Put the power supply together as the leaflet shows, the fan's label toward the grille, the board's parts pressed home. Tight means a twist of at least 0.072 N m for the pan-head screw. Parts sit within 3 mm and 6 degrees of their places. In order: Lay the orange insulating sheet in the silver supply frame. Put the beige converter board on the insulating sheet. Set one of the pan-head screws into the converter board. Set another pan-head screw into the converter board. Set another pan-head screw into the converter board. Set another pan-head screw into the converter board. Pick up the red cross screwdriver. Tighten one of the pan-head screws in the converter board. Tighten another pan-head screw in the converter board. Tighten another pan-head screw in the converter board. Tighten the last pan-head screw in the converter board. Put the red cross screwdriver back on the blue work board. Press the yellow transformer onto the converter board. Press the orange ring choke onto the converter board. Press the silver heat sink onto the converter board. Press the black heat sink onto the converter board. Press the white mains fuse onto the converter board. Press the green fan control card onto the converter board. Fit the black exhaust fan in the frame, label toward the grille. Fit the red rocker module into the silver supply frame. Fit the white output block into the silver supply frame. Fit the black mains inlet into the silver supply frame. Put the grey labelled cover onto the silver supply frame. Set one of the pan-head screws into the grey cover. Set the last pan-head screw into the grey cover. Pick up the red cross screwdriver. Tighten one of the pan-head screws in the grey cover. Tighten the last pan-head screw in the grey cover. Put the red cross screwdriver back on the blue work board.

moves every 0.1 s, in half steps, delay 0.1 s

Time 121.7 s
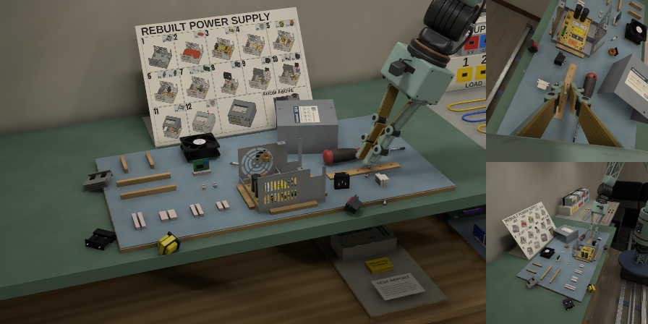C528 R568691617454589494455482588014e657512598

hold
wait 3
R500506500
R500512500
R500514500498498501500
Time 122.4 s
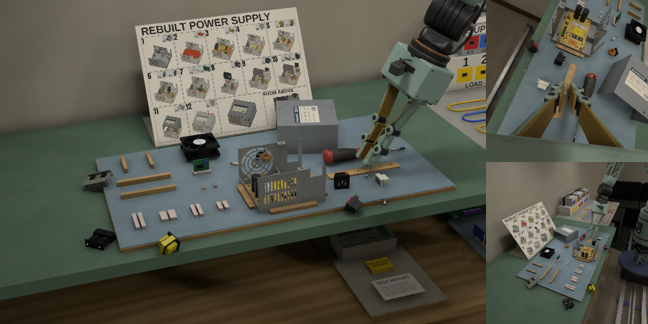C528 R568692617454589495455482588014e656513598

R500510500
R501506502
R500504500
hold
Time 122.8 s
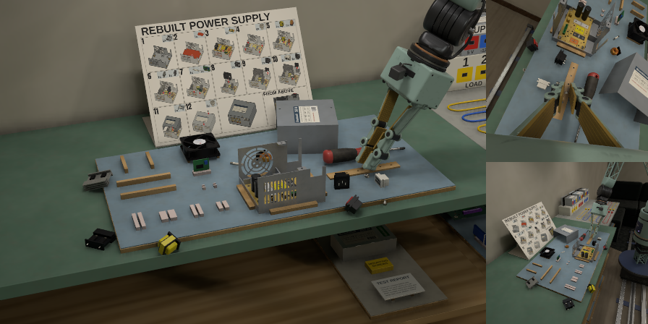C528 R568694617454588493455483587014e655514599

hold
hold
R500502500500500500494
hold
hold
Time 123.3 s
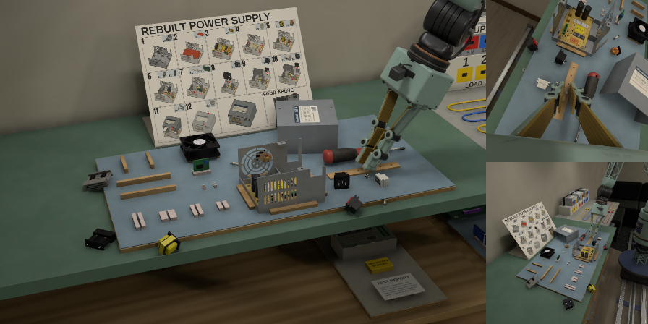C528 R568694617454588493455483588013e655514599

hold
hold
hold
R500500500500500500497
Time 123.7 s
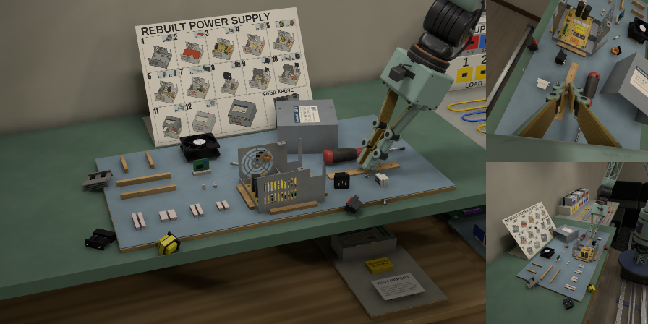C528 R568694617454588493455483588008e655514599

R500496500
R500490500
R497482499
R482466489496502500500
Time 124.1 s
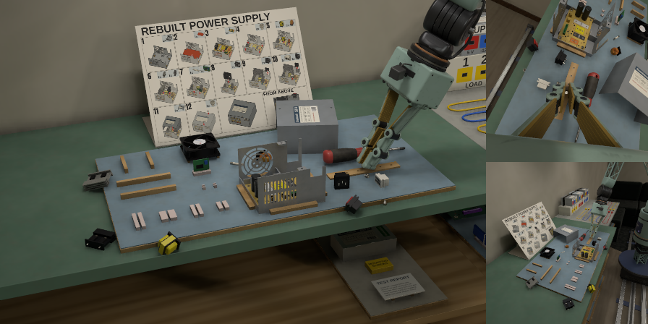C528 R568693617454588493455483588007e656513599

R464450477491506500500
R450446464487508501500
R440454456482508501500
R438458452479508500500
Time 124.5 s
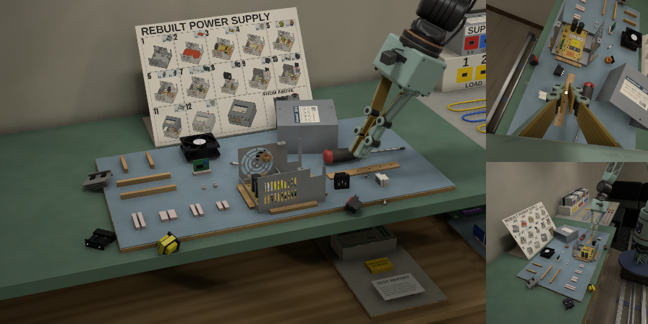C528 R560683611453588489459490591007e658510594

R440458447478508498500
R441458444477510497500
R445464444477510492500
R451466443478512490500
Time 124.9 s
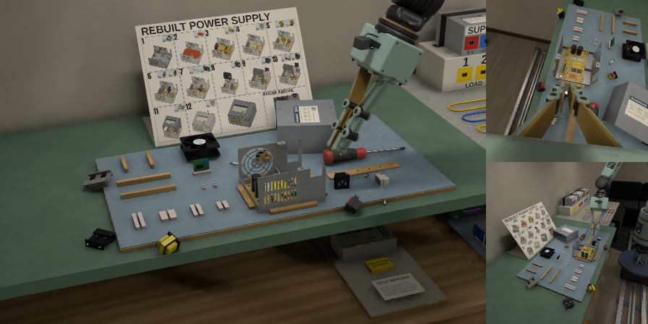C528 R547674599456587479466505594007e655510589

R453468442479512487500
R457474444481514483500
R462482450485516481500
R468484452487518477500
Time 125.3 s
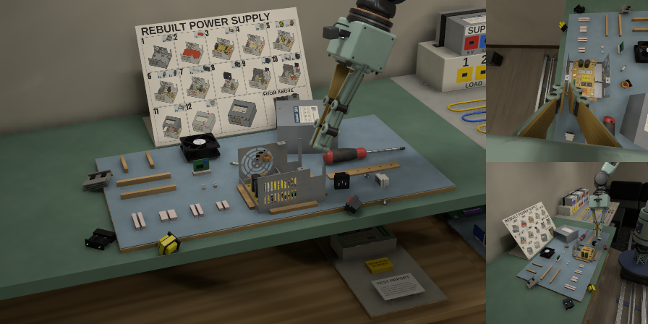C528 R537668587465589472477521595007e650513584

R471484457491520475500
R472492467497524474500
R475498477501526474500
R478500485506528474500
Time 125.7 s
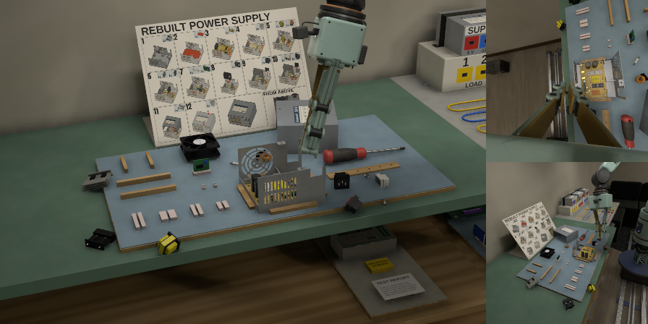C528 R531665578478594473499528596007e642518578

R476506495511532475500
R474506503517534477500
R469510515522538478500
R463512523528542484500
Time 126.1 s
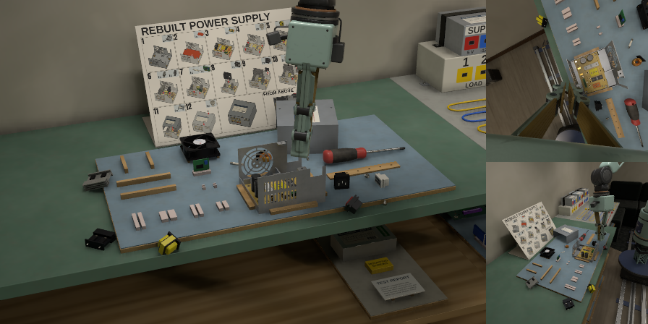C528 R526666578492599486527516595007e633526572

R458514531534546490500
R452514537536546495500
R447518540539546503500
R444522539540546510500
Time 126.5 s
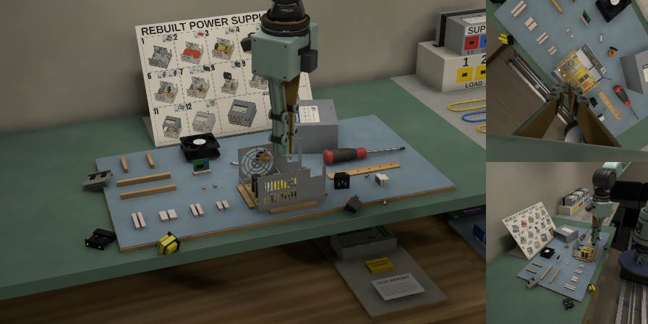C528 R516669585499599510558492581007e623537565

R441526538540544514500
R438536537541542520500
R445552536535534521500
R458568535526524517500
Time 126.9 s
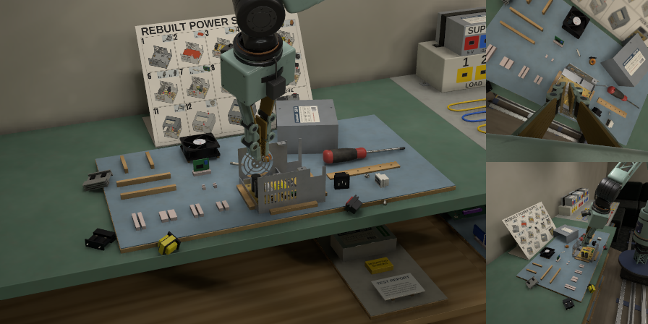C528 R504675593497593537582481554007e613551558

R476568534517512513500
R491554524
R499528514
R499518510
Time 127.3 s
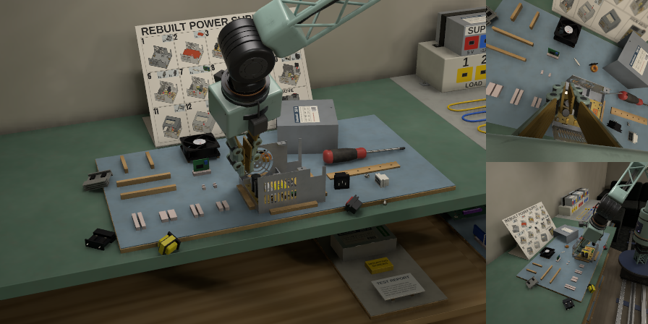C528 R499687600495589546588482544007e608559558

R500506504
hold
hold
hold
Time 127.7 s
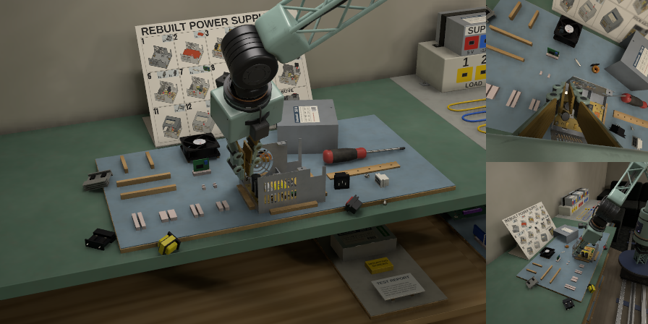C528 R499689600494588546588483545007e608558558

R500502500
hold
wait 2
R501502497500502500500
R503506494
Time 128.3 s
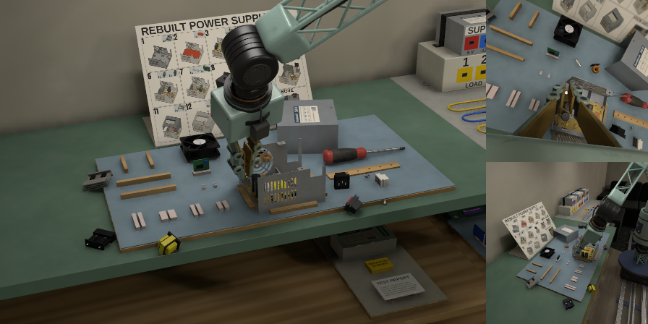C528 R499689600494589546588483545007e608559558

R505508493
R505508493
R502508496
R501506497
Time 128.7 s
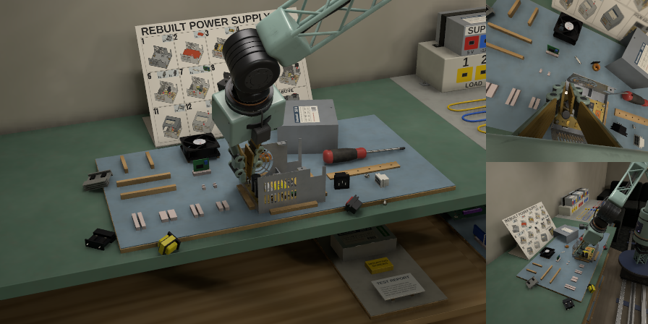C528 R500691599494588546588483544007e608559557

hold
hold
R500500500
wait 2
R500498500
R501496502
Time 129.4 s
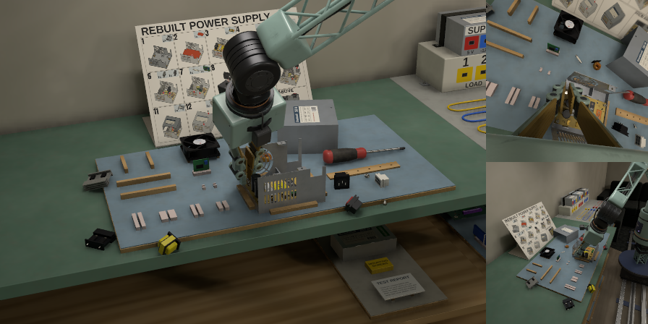C528 R500691599494589546588483544007e608559557

R501498502
R500504500
hold
hold
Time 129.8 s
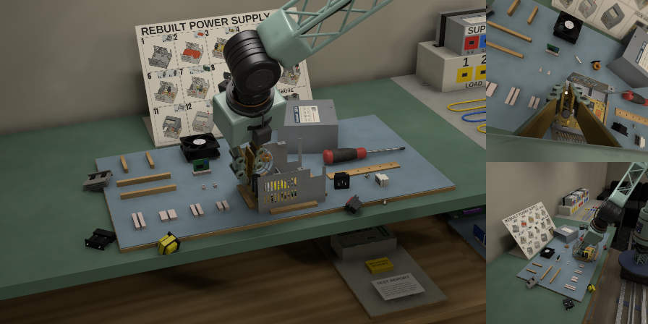C528 R500691599494589546588483544007e608559557

hold
R500498500
R498496501
R498498501
R500504500
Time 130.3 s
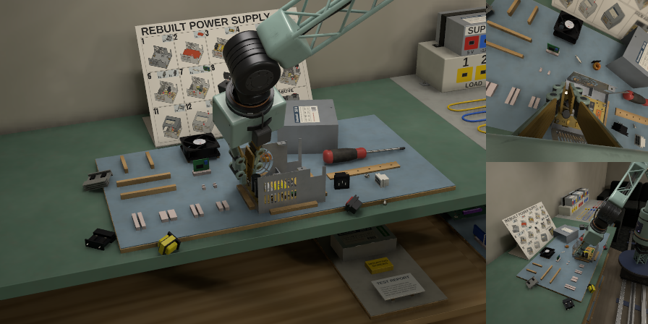C528 R500691599494589546588483544007e608559557

hold
hold
hold
R501500502500500500505
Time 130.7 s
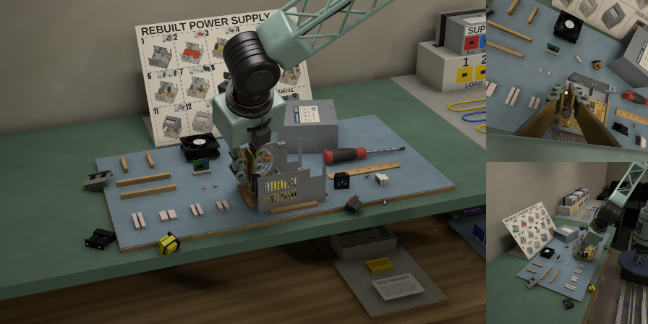C528 R500691599494589546588483544007e608559557

hold
hold
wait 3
R499498498
R499494498
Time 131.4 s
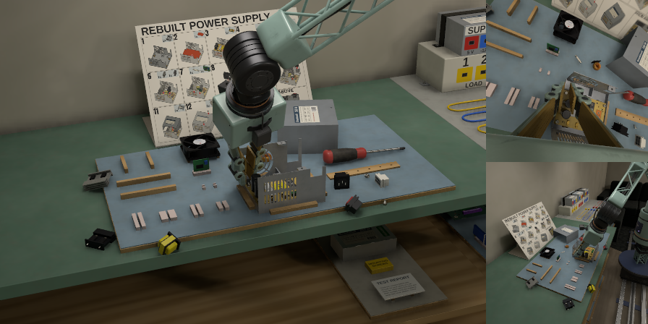C528 R500691599494589546588483544013e608559557

R500484500
R501472502
R500446500
R503426501497498499500
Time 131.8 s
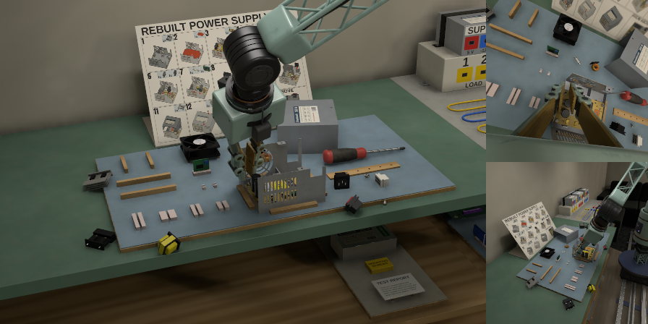C528 R500687599494588546588483544013e610555557

R515430503486484492500
R532452507473470485500
R542474517467462482500
R550482522466460480529
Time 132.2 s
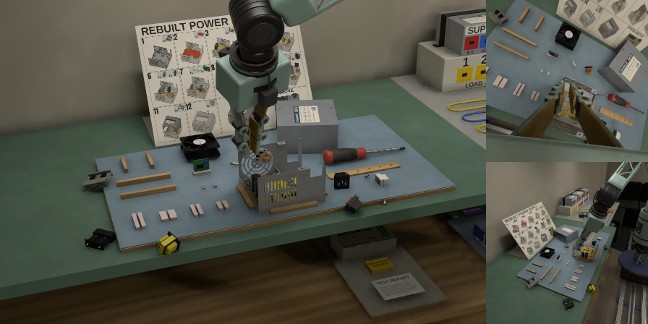C528 R504674600494594534579483559013e618544565

R554492529466458476500
R558496534467458470500
R561498539470458467500
R564502540471456466500
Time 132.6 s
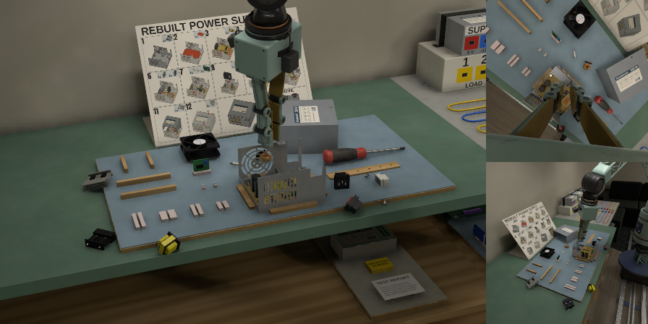C528 R516671607504599512553487584030e620543579

R565506541475456464500
R565510541479456459500
R563514542484456456500
R563518542489456456500
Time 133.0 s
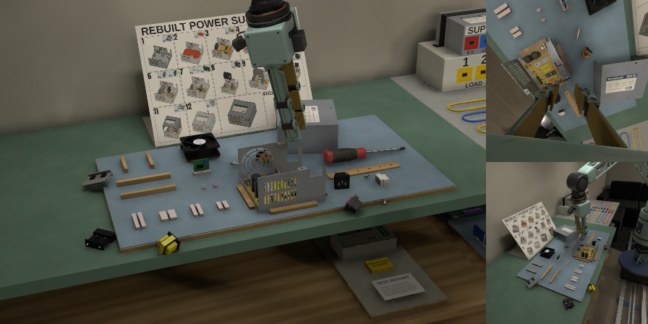C528 R530672615528596501519493598042e614555588

R561522539493456456500
R558526538497456454500
R549532534500458456500
R541538527504462459500
